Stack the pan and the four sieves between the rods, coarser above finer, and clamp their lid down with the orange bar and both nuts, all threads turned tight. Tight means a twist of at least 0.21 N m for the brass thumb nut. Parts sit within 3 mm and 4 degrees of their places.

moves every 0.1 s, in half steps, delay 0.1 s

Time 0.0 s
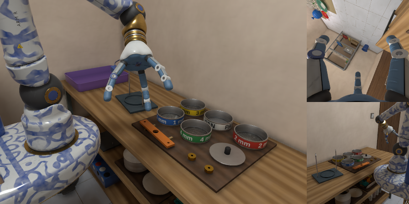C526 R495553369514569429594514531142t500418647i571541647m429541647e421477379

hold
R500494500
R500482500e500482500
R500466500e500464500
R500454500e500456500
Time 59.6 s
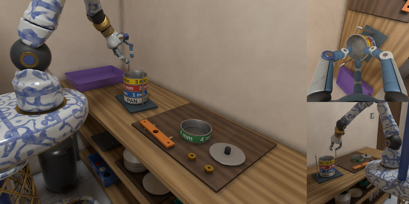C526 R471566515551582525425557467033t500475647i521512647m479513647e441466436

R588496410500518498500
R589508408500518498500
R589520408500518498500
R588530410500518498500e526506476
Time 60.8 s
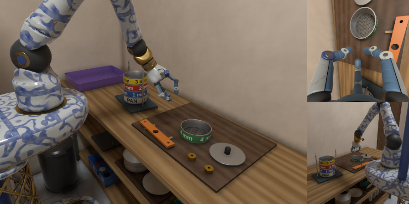C526 R524594461559581502419559498033t500475647i521512647m478513647e461476418

R544572454499514496500
R534556465500510498500
R524536477500506498500
R514520487500504498500
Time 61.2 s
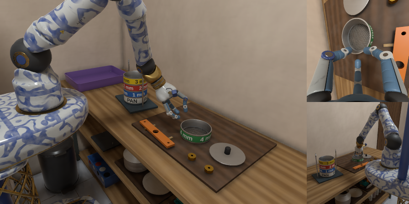C526 R533608451559580496420560506033t500475647i521512647m478513647e474489415

R505510495
hold
hold
hold
R498510500
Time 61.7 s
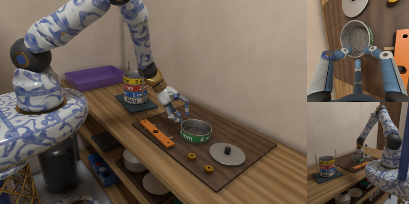C526 R534610450560580495420560507033t500475647i521512647m478513647e476492415

R496526501
R496540499
R496546499
R496546501
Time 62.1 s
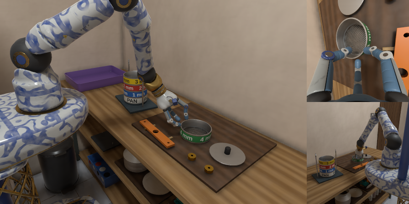C526 R534616450560580495420560507033t500475647i521512647m478513647e479496415

R498540500
R500532498
R500524498
hold
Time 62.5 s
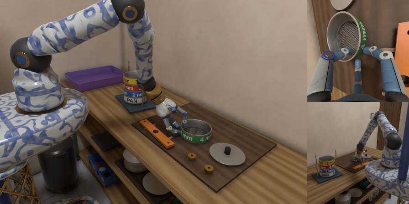C526 R533624450560580495420560507033t500475647i521512647m478513647e483503415

R500502500498500500500
R500500500
Rt500506500i495497500m504497500
hold
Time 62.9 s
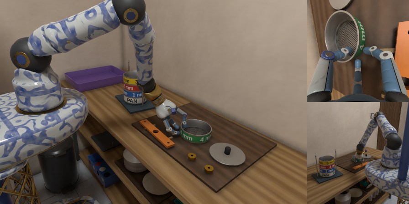C526 R533625450560580494420560506033t500475647i521512647m479513647e484505416

Rt500506500i495497500m504497500
Rt500506500i495497500m505497500
Rt500506500i495497500m505498500
Rt500506500i495497500m505498500
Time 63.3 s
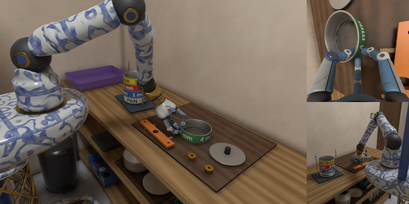C526 R533625450560580495420560506019t500483647i515509647m484509647e484505416

Rt500506499i495497499m505497499
Rt500501499i499499499m505497500
Rm504497500
Rt500505498i496497498m502498499
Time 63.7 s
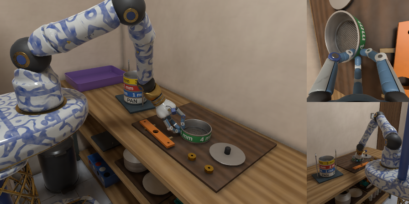C526 R533625450560580495420560506012t500486648i512508647m488507647e484505416

Rt500509496i492495496m506496495
Rt500511496i491494496m507495495
R500494500
R500484500
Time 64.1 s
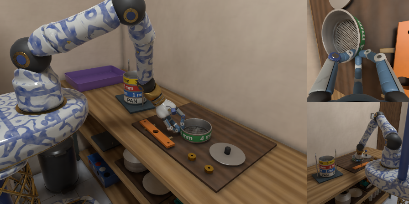C526 R533625450560580495420560506005t500488647i507507645m492506645e484505416

R498468502
R497450505
R497440507e473454495
R497442507e471456496
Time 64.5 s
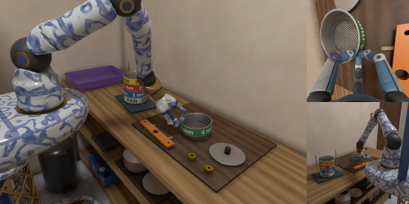C526 R533617451560580495420560506004t500488647i506507645m492506645e481499416

R497452505
R497468505
R498484502
R500494500
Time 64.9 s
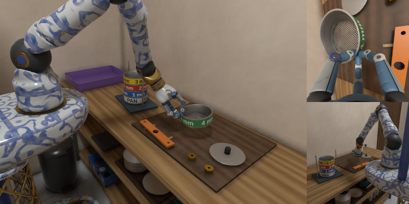C526 R532608452560580495420560506004t500488647i506507645m492506645e476491415

R500498500
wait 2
R500486500
R500470500
R500448500502496500500
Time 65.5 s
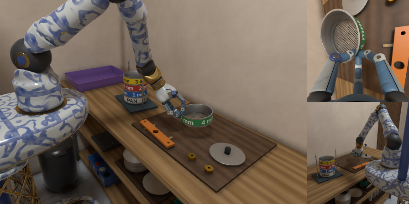C526 R532607452560580495420560506004t500488647i506507645m492506645e475490416

R500428500500494502500
R500404498500494502500
R500386500500492502500
R495376503500490502500e411432492
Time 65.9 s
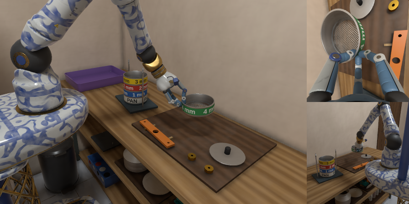C526 R532592452559581497419559503004t500488647i506507645m492506645e464478415

R488376511500490502500e412442488
R475388526500492502500e419456494
R462406545501492504500
R445428562499490504500
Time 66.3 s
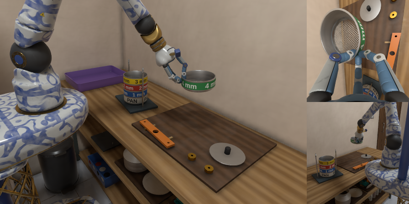C526 R529567454558582501419558498004t500488647i506507645m492506645e444465413

R430450576499490504500
R420472588498490502500
R415488593500490502500
R413498595501490504500
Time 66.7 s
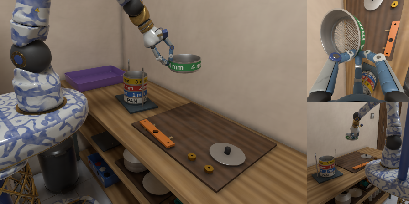C526 R515556470556583505418556491004t500488647i506507645m492506645e433461417

R413500595501490504500
R415500595499490504500
R415500593499490504500e522510528
R413500593500490502500e529514533
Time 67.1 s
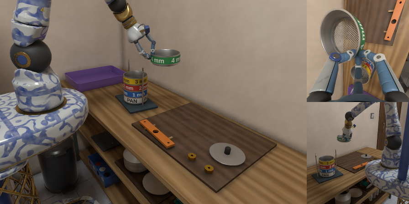C526 R496555491553584508417554485004t500488647i506507645m492506645e432461423

R415500593500490502500e529518541
R415500593499490504500
R417504591499490504500
R428514578500490502500
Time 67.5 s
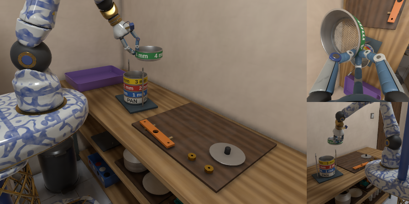C526 R477556511550586511417551478004t500488647i506506645m493506645e438464432

R442528563500492502500
R456550546500494500500
R472568530500494500500
R485570517
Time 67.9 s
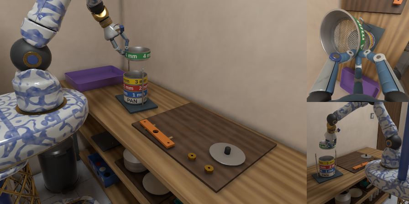C526 R464562525548587513417550473004t500488647i506506645m493506645e443471445

R495564505
R500546498
R500526498
R500510500
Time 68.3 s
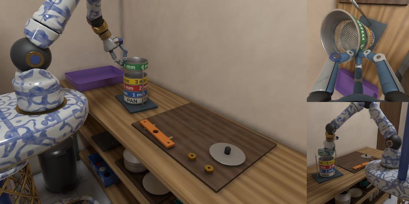C526 R462576527547587514418549472004t500488647i506506645m493506645e446476453

R500502500
hold
hold
R500508498
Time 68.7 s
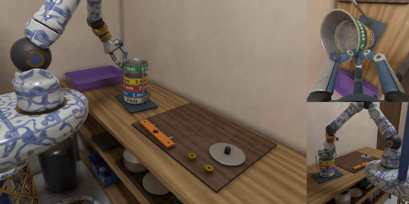C526 R462577527547587514418549472004t500488647i506506645m493506645e447477454

R500518498502500500500e509510506
R500524500
R500524498
R498520498
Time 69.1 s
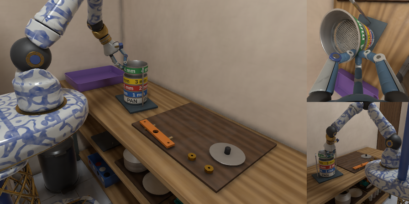C526 R462581527547587515417549473004t500488647i506506645m493506645e448479455

R498514500
R500512500
R500508500
R500504498
